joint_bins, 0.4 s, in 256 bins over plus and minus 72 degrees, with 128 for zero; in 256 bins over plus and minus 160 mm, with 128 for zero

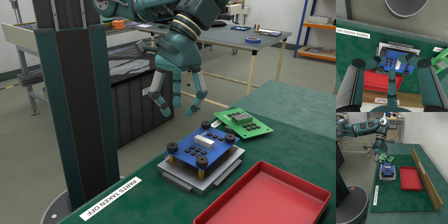R joints -27 22 81 -41 -114 -80, 462 123 159, 0 0 -100, -7 100 0, 36, tips 0 -26 152, 23 13 152, -23 13 152. Torso joints 835. Base. Camera 944 -140 428, -80 40 -46, 45 90 0

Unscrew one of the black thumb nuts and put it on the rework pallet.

126 128 127 128 129 129 64 128 128 128 128 128 128 128 128 128 128 128 128 128
